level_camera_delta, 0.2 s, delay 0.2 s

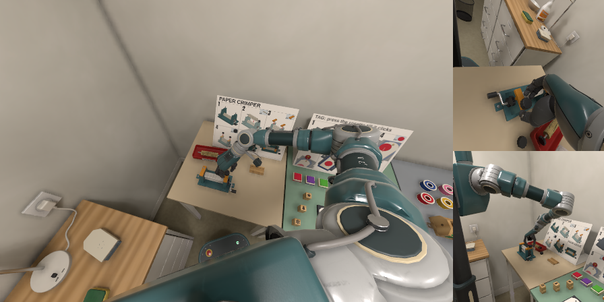R 2 673 307, 0 100 0, -89 1 -46, 34, tips 15 22 124, 24 71 126, 6 71 125, -10 41 66, -22 40 59. Base. Head -17 57. Camera 779, 0 84 54, 100 0 0

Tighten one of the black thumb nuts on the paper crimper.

R499499501500402500500t500500500i500499500m500500500r500500500l501500499 B500500500
